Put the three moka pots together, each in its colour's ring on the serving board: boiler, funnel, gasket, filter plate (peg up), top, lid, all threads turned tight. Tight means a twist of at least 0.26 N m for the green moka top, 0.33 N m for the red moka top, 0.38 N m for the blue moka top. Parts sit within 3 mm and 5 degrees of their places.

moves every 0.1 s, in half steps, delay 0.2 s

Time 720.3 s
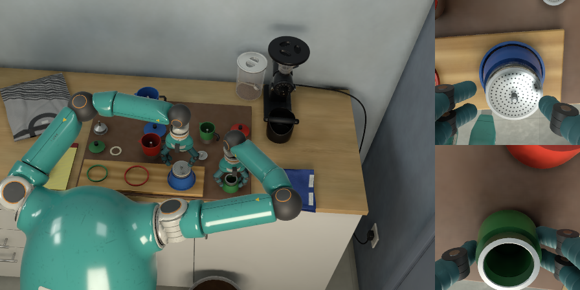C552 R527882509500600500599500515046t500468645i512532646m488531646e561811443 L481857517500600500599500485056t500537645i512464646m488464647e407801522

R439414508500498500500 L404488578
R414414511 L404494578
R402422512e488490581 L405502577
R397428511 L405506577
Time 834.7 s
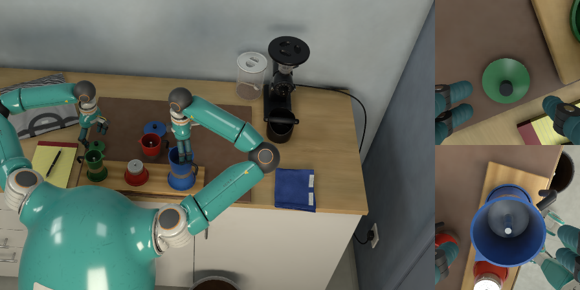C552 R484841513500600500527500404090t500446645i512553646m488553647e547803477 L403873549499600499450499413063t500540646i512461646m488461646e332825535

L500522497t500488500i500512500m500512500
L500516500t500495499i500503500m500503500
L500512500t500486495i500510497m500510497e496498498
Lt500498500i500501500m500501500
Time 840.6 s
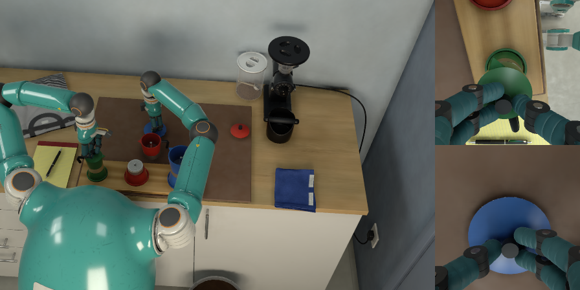C552 R455881571500600500538500408008t500488646i512513646m488513646e503822513 L410852517500600500475500403011t500514646i512487647m488485647e339809535

Rt500501500m500501500 L500480500t500525500i500475500m500475500
Rt500504498i500497499m500498499 L500486500t500525500i500475500m500475500
Rt500507497i500496498m500497498 Lm500485500
Lt500510499
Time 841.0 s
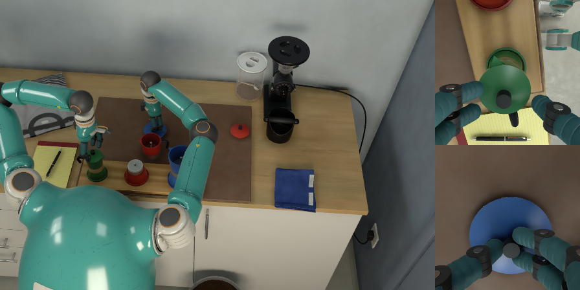C552 R455881571500600500538500408007t500488646i512513647m488512647e503822513 L410850517500600500475500403052t500535646i512467647m488464647e340808535

Ri500495499m500496499 L500496500500498500500
Ri500496499 L505478504500488500500
R500494500 L512462506500474500500
R500462500500498500500 L520470510500454500500e518474497
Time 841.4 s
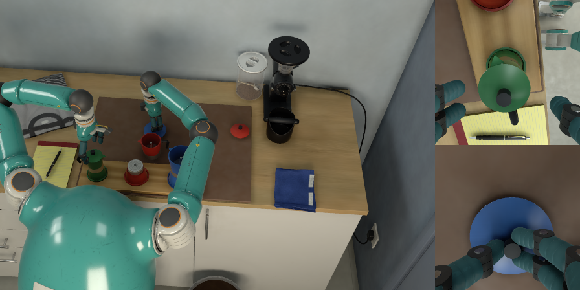C552 R455881571500600500538500408005t500490645i512512646m488511646e503822513 L410847517500600500479500402078t500548645i512454647m488453647e340807535

R502426499 L527488517500438500500e522478499
R506400488500498500500 L531498519500430500500e523480501
R511390475 L533502518500430500500
R518394457 L533504518500430500500
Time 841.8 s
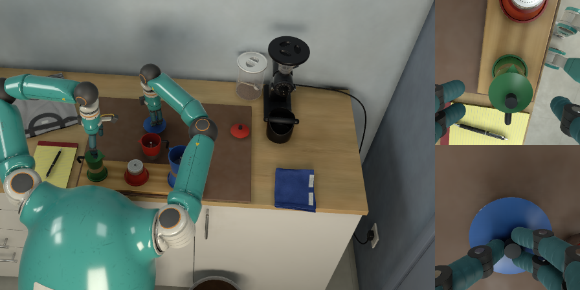C552 R456867570500600500540500408004t500490645i512512646m488511646e503815512 L415843521500600500522500402078t500548645i512453647m488453647e345802535

R526400441 L531504519500428500500
R530404433 L531504519500428500500
R532408429e547438456 L533504518503430500500e523484501
R535418422498500501500e551434445 L530508517503430500500e524482499
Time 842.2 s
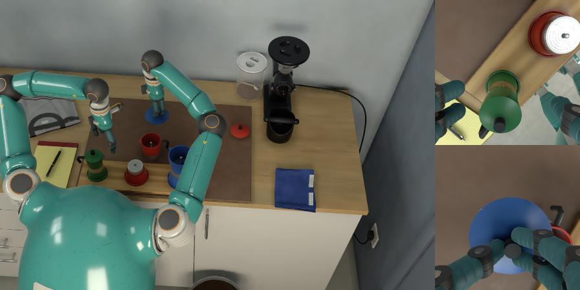C552 R460846560500600500540500408004t500490645i512512646m488511646e509806508 L422844524500600499564499423078t500548645i512453647m488453647e349800535

R538426413e556434434 L530508517500428500500e524488499
R541442408e559452432 L533510518500430500500e527492503
R545456402e563472434 L531512519500430500500e528492501
R547480398 L531510519502430499500e524490499
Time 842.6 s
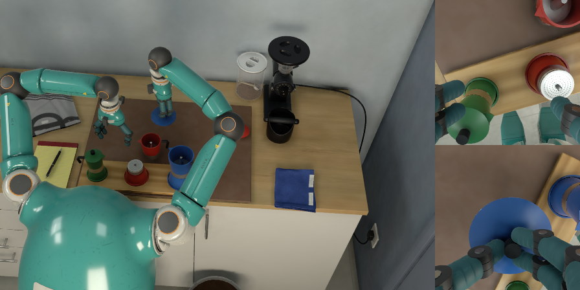C552 R468829542500600501540501408004t500490645i512512646m488511646e521792496 L429846528500600499595500468078t500548645i512453647m488453647e355797536

R547502396 L531510519503428500500e527490500
R541514408 L533510518500428500500e529490499
R532516429 L532512516500430500500
R519510461 L530516517500430500500
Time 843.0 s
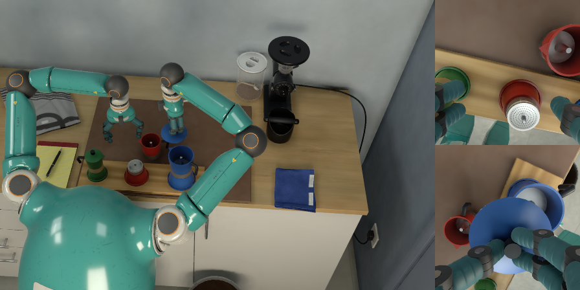C552 R479826520500600501540501408004t500490645i512512646m488511646e536789480 L436848533500600500598500521078t500548645i512453647m488453647e361795536

R505502489 L530516520500430500500
L530520520500428500500
L531522519503428500500
L533522518503430500500
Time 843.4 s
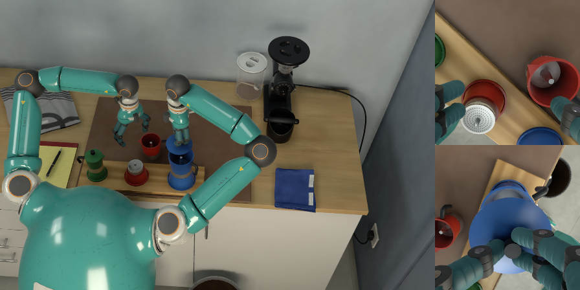C552 R482827513500600500540500408004t500490645i512512646m488511646e542790473 L443852537500600499568500573078t500548645i512453647m488453647e369794536

L531520519500430500500
L531520519500428500500e534494495
L530520517502430499500
L526518515502440499500
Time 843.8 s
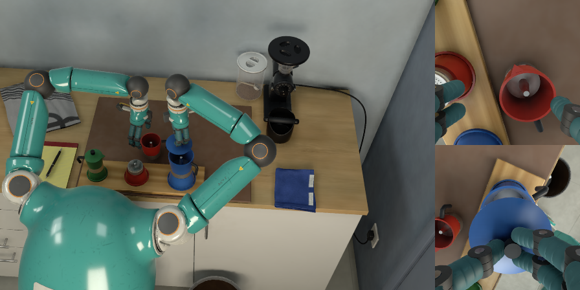C552 R482827513500600500540500408004t500490645i512512646m488511646e542790473 L450856541500600499527500596078t500548645i512453647m488453647e375794536

L521516512500452500500
L512508506500472500500
hold
hold
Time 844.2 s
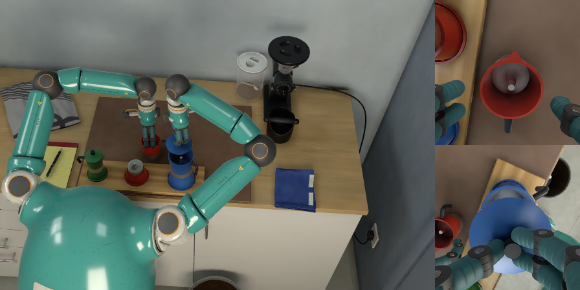C552 R482827513500600500540500408004t500490645i512512646m488511646e542790473 L455860544500600500486500599078t500548645i512453647m488453647e381794535

R500500500
hold
R503514500 L500512503
R507538502 L500534507
